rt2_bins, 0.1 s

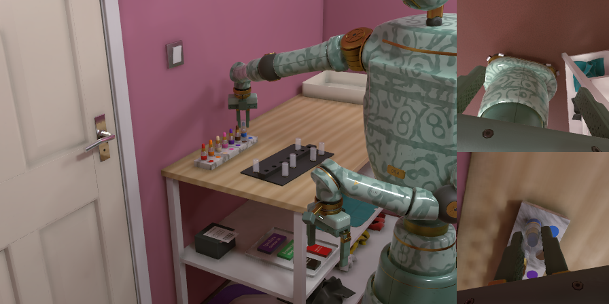R 90 -808 77, -5 -7 -100, -83 56 0, 21. L 385 -4 17, 0 0 -100, 0 -100 0, 110. Base. Camera 1239 897 801, -49 -78 -38, -84 55 -4

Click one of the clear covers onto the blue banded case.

0 128 128 126 128 128 128 255 128 128 128 128 128 128 0 128 128 128
